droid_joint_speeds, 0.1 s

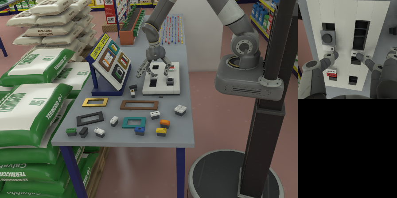R joints -1 31 -11 114 -8 48 -41, 516 -84 71, -10 -3 -99, 96 27 -10, 53, tips 0 -40 176, 30 122 159, 0 37 177, -30 124 157. Torso joints 821. Base. Camera 57 1186 773, 33 -77 -55, -94 -35 -7

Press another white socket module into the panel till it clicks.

[0.00, -0.08, -0.01, 0.01, -0.04, 0.08, -0.02, 0.63, 0.000, 0.000, 0.000, 0.000, 0.000, 0.000, 0.000, 0.000, 0.000, 0.000, 0.000, 0.000, 0.000, 0.000, 0.000, 0.00]
